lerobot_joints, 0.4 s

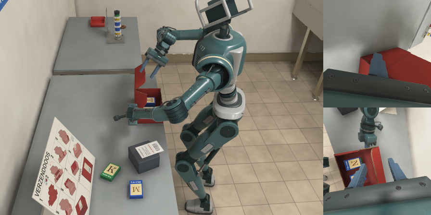R joints 83 -3 -68 107 56 -94 -11, 383 159 1088, 44 41 -80, 80 22 55, 55. L joints 82 67 -115 100 138 -32 8, 444 225 845, 20 -71 -68, 17 -66 74, 0. Torso joints 394. Base. Camera 88 1573 1985, 12 -78 -61, -98 -18 4
{"right_j1.pos": 82.7, "right_j2.pos": -2.8, "right_j3.pos": -68.4, "right_j4.pos": 106.6, "right_j5.pos": 56.0, "right_j6.pos": -94.4, "right_j7.pos": -10.6, "right_grip.pos": 50, "left_j1.pos": 82.0, "left_j2.pos": 67.2, "left_j3.pos": -114.6, "left_j4.pos": 100.1, "left_j5.pos": 138.0, "left_j6.pos": -32.4, "left_j7.pos": 7.8, "left_grip.pos": 0, "t1.pos": 394.2, "forward.pos": 0.0, "left.pos": 0.0, "turn_left.pos": 0.0}

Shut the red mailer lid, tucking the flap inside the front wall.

{"right_j1.pos": 85.6, "right_j2.pos": -9.6, "right_j3.pos": -61.2, "right_j4.pos": 77.6, "right_j5.pos": 72.4, "right_j6.pos": -96.2, "right_j7.pos": -25.7, "right_grip.pos": 50, "left_j1.pos": 82.1, "left_j2.pos": 67.2, "left_j3.pos": -114.6, "left_j4.pos": 100.1, "left_j5.pos": 138.0, "left_j6.pos": -32.4, "left_j7.pos": 7.8, "left_grip.pos": 3, "t1.pos": 394.2, "forward.pos": 0.1, "left.pos": 0.0, "turn_left.pos": 0.0}
